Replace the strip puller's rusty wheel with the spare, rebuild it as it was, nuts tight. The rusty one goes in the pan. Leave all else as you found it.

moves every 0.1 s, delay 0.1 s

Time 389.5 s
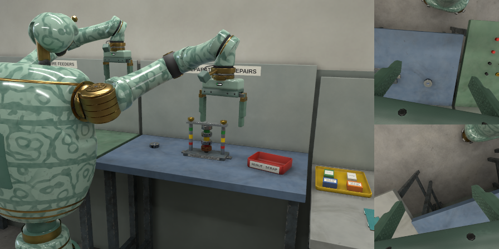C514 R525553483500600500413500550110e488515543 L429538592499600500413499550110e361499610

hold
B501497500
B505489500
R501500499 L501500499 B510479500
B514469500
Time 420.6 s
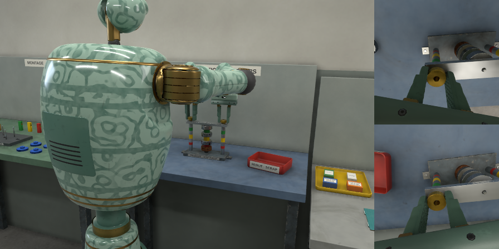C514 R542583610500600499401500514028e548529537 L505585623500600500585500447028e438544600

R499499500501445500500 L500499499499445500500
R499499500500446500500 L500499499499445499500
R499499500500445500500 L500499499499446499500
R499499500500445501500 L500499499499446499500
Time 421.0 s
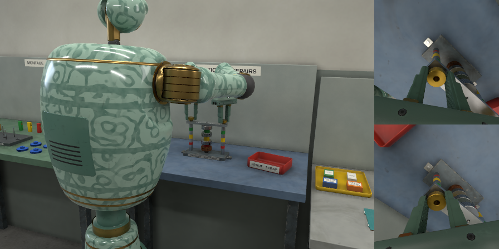C514 R542583610500600500417500445028e548533538 L505585623500600501599500517028e438542601

R499499500500445501500 L500499499499446499500
R498499500500445500500e498504501 L500498499499445499500
R498499500500445500500 L500498499499445500500
R498498500500445501500 L501498499499445500500
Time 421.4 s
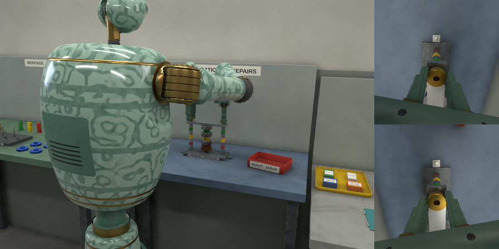C514 R542583610501600500496500400028e547535538 L505585623500600500545500589028e437540602

R499498499500446501500 L501498499499446499500
R499498499500445501500 L501498499499445499500
R499498499500445501500 L501497499499445499500
R499497499500446501500 L500497500499446499500
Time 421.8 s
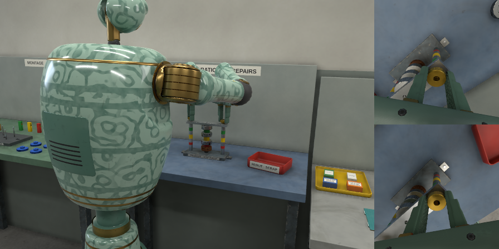C514 R542583610500600500571500430028e546539538 L505585623499600500464499593028e436538603

R499497499500446500500 L500497500499446499500
R499497499500445500500 L500497500500445499500
R500497499500445501500 L500496500500445499500
R500497499500450501500 L500496500500449499500
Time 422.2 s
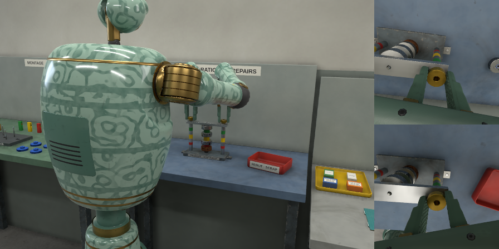C514 R542583610500600500600500496028e544541539 L505585623499600500411499545028e436535604

R500497499500469500500 L500496500500468499500
R500497499500489500500
L500496500500499499500
hold
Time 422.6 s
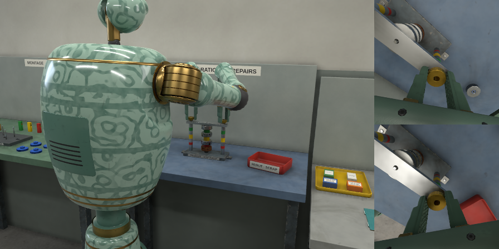C514 R541583610500600500585500552028e543543539 L505585623499600500401499487028e436534604

R500497499500504500517 L500496500500504499517
R500497499500523500500 L500497500501523499500
R500497499500544500500 L500497500501544499500
R500500499500553500500 L499500499500554500500
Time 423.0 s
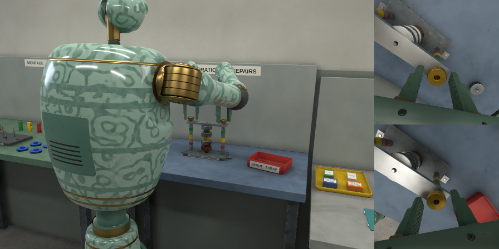C514 R542582610500600500589500546045e543542539 L505584623500600500400500494042e435534604

R500501500500555500500 L500501500501555500500
R499501499500555500500 L500501499501555500500
R499500499500554500500 L499500499501554500500
R500499499500554500500 L500500499501554500500
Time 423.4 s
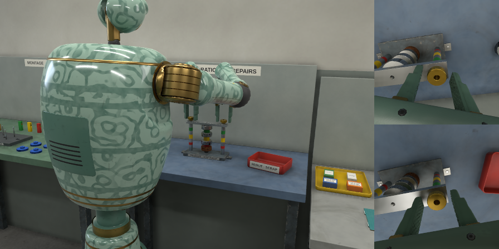C514 R541582610500600500591500458045e545540538 L505584623500600500434500575045e436537603

R500500499500554500500 L500500500501554500500
R499500500500554500500 L500500500501554500500
R500499499499554500500 L499500500501554501500
R500499499499555500500 L499500499501555501500
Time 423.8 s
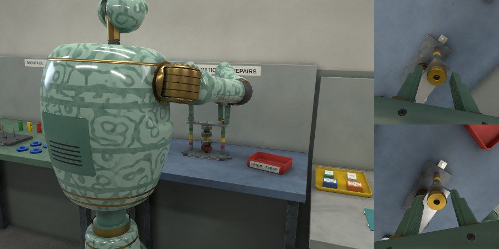C514 R542583610500600500541500409045e546537538 L505584623501600500500500600045e436539602

R499500499500555500500 L500500499501555500500
R499500499500554500500 L500499500501554500500
R499499500500554500500 L500499500501554500500
R500499500500554500500e502488500 L500500499500554500500
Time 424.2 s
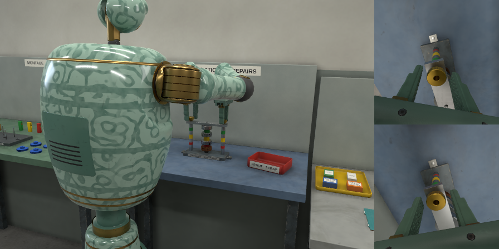C514 R541583610500600500459500409045e547534538 L505584623500600500575500567045e437541601

R500499499500554500500 L500500500501554500500
R500499499500554500500 L499499500501555500500
R499500499500555500500 L499499499501555500500
R500499499500555500500 L500499499501554500500
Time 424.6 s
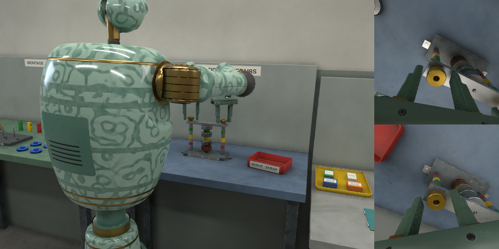C514 R541583610500600500402500478045e548530537 L505584623500600500598500479045e438543600

R500499499500554500500 L500499500501554500500
R500499500500554500500 L500500500500555500500
R499499500500547500460 L500500500500547500460
R499499500500508500460 L500499500500508500460
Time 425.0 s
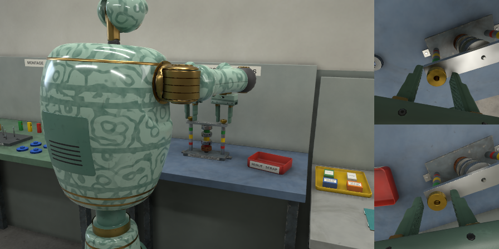C514 R542583610500600500413500549045e549526537 L505584623500600500559500420045e439544599

R500499499500467500463 L499499499500467500469
R499499499500449500500 L499499499500449500500
R499499499500446500500 L499499499500446500500
R499499499500445500500 L499499499500445500500
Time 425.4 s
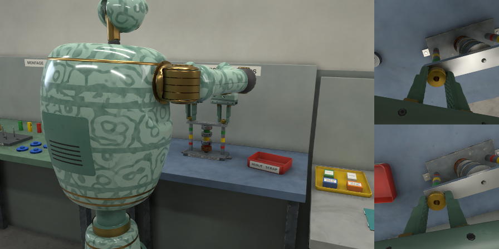C514 R542583610500600500406500534028e549528537 L505584623500600500572500430028e439544599

R499499500500445500500 L499499499499445500500
R499499500500445500500 L500499499499445499500
R499499500500445500500 L500499499499445499500
R499499500500446500500 L500499499499446499500
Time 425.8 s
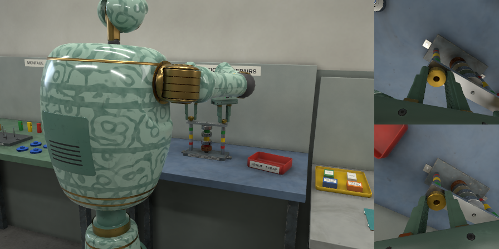C514 R542583610500600500407500463028e548532537 L505584623500600501600500496028e438542600

R499499500500446501500 L500499499499446499500
R499499500500445500500 L500499499499446499500
R499499500500445500500 L500498499499445499500
R499499500500446501500 L500498499499445499500
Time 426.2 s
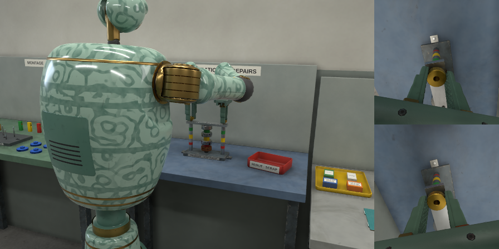C514 R542583610500600500476500403028e547535538 L505584623500600500562500578028e437540601

R499498500500446500500e499503501 L501498499500446499500
R499498500500445500500 L501498499500446500500
R499498500500446500500 L501498499499446499500
R499498500500446500500 L501497499499445499500
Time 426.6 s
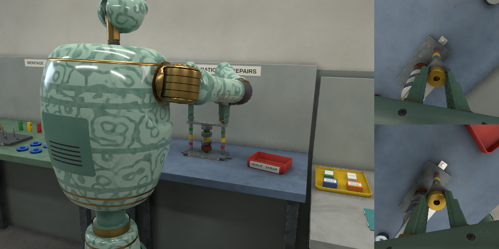C514 R542582610500600500556500417028e546538538 L505584623499600500484499599028e436539602

R499497500500445501500 L500497499499445499500
R499497500500446501500 L500497499499446499500
R499497500500445500500 L500497499499445499500
R500497500501445500500 L500497499499445499500
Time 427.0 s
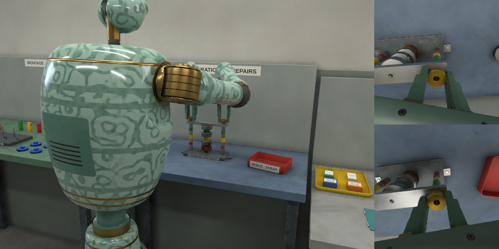C514 R542582610500600499599500485028e544540539 L505584623499600500416499554028e436536604

R500497500501449501500 L500496499499449499500
R500497500500469500500 L500496499499469499500
R500497500500490500500 L500496499500490499500
hold
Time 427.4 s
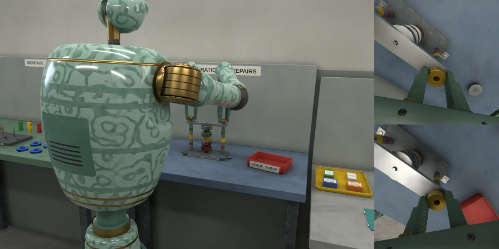C514 R541582610500600499586500551028e543543539 L505584623499600500401499489028e435534604

R500497500501500500500 L500496499500500499500
hold
hold
R500497500501524500517 L500497500500523499517
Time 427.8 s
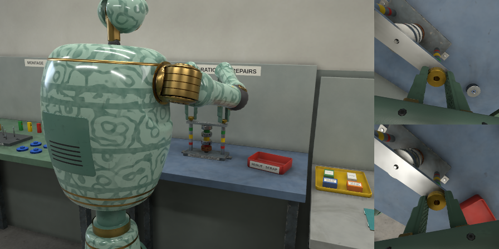C514 R541582610500600499585500553028e543543539 L505584623499600500401500488028e435534604

R500497500501547500500 L500497500500546499500
R500498499500554500500 L499500499501554500500
R500501499500555500500 L499501499501554500500
R500501499500555500500 L500501500501554500500
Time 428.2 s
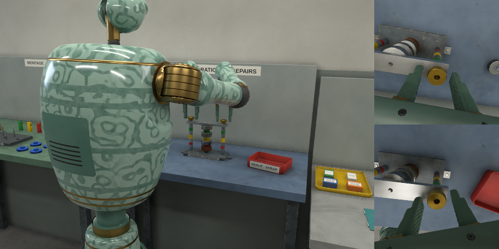C514 R541582610500600500599500490045e544541539 L505584623500600500414500551045e436535604

R500500499500555500500 L500501500501555500500
R499499499500554500500 L499500499501555500500
R499500499500554500500 L499500499501554501500
R500500500500555500500 L500500500501554501500
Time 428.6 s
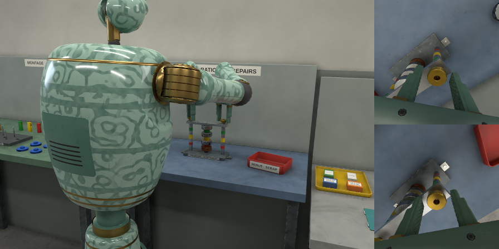C514 R541582610500600500559500419045e546538538 L505584623500600500480500598045e436538603

R500500499499554500500 L500500500501554500500
R500499499499554500500 L499500500501555500500
R499499500500555500500 L499500500501555500500
R499499499500555500500 L500499499500554500500
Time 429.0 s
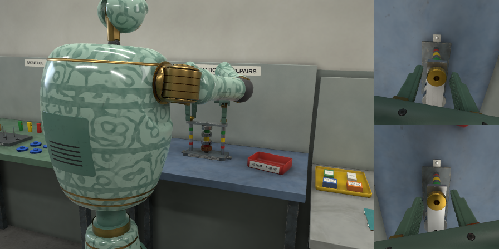C514 R542582610500600500490500401045e547535538 L505584623500600500550500586045e437541602

R500499499500554500500 L500499499501554500500
R500499499500554500500 L500500499501555500500
R499500499500554500500 L500500500501554500500
R500499500500555500500 L500499500501554500500
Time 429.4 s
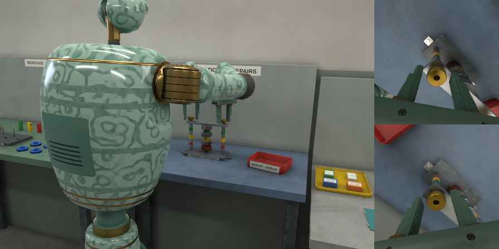C514 R541582610500600500414500449045e548532537 L505584623500600500599500511045e438542601

R500499500499555500500e499488502 L499499500501555500500
R499499499499554500500 L499500500501555500500
R499499499500546500460 L500500499501547500460
R500499499500508500460 L500499499500508500460
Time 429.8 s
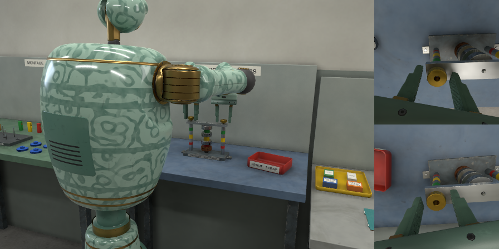C514 R541583610500600499404500528045e548528538 L505584623500600500576500435045e438544599

R500499499500467500460 L500499500500467500460
R499499500500449500490 L500499500500449500500
R499499500500445501490 L500499500499445500500
R499499500500445501490 L500499500499444500500
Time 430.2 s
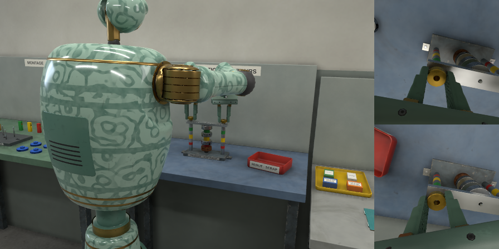C514 R542582610500600499401500483028e548529538 L505584623500600500597500474028e438543600

R499499500501445500500 L500499500500444500500
R499499500500446500500 L500499499500445500500
R499499500500445501500 L500499499499444499500
R499499500500445501500 L500499499499445499500
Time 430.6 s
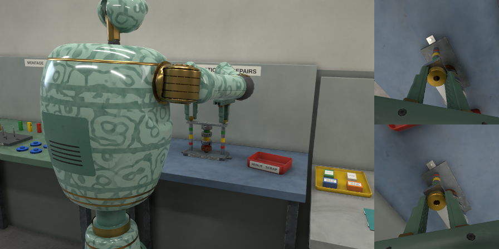C514 R542582610500600500447500415028e547533538 L505584623500600500583500555028e438542601

R499499500500445500500 L500498499499446500500
R499499500500446500500 L500498499499446500500
R499499499500446500500 L500498499499445500500
R499498499500446500500 L500498499499445500500
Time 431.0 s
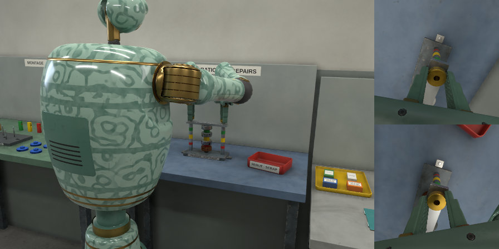C514 R542582610500600500527500404028e546537538 L505584623500600501515499599028e437540602

R499498499500445501500 L500498499499445499500
R499498499500445501500 L500497499499446499500
R499498499500445500500 L500497499499446499500
R499497499501446500500 L499497499499445499500
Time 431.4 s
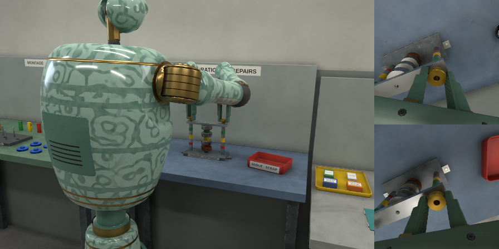C514 R542582610500600500590500456028e545540538 L505584623500600500437499577028e436537603

R500498500500446501500 L499498499499445499500
R500499500500446500500 L500499499499446500500
R499499500500449500500 L500499499499450500500
R499499499500469500500 L499499500500469500500
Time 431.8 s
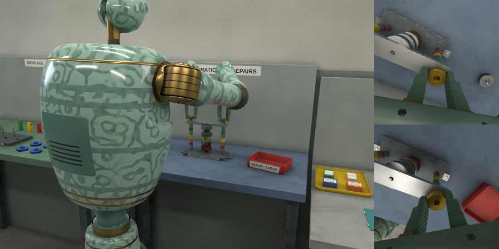C514 R542582610500600500596500526028e543542539 L505583623500600500401500515028e435534604

R500499499500489500500 L499499499500489500500
hold
hold
R500498499 L500498500
R500496499 L499495499
